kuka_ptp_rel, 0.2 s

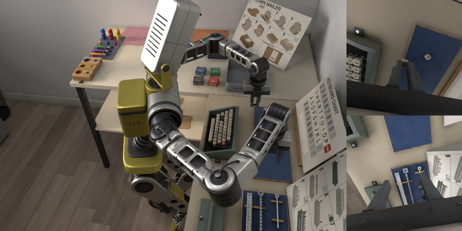R joints 115 63 -100 111 -74 98 -25, 392 -276 180, 0 0 -100, 96 -27 0, 60. L joints 87 30 -83 96 88 -95 -37, 457 104 89, 1 0 -100, 98 -21 1, 14. Torso joints 376. Base. Camera 73 -932 1051, 1 73 -69, 99 -7 -7

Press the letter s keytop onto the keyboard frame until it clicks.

L: PTP_REL {A1 -0.46, A2 1.99, A3 1.00, A4 8.56, A5 1.13, A6 -0.82, A7 -15.56}
L: GRIP(0.0)
